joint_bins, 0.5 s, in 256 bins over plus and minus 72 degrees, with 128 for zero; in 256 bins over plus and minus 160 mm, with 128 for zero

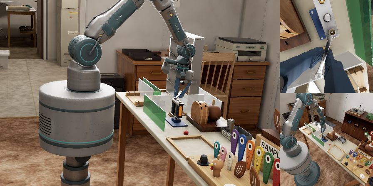R joints 13 40 106 5 38 -49, 540 -103 119, -6 7 -100, -53 84 9, 9. Torso joints 204. Base. Camera -861 -1468 658, 62 74 -26, 78 -63 7

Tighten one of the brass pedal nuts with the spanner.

133 130 125 131 127 166 1 128 128 128 128
